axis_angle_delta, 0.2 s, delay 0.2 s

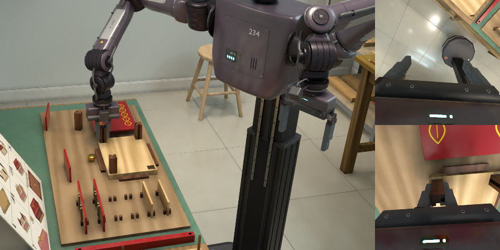R 313 -442 58, 0 0 -100, -86 51 0, 23. L 361 363 425, 0 0 -100, 0 -100 0, 110. Base. Camera 1466 938 1103, -67 -57 -48, -67 74 6

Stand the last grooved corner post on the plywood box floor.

right position: 0.0 0.1 -0.1; rotation: 0.97 0.21 -0.13 0.1; gripper: 3.5
left position: 0.0 0.0 0.0; rotation: -0.49 -0.87 0.05 0.1
base: 0.0 0.0 0.0
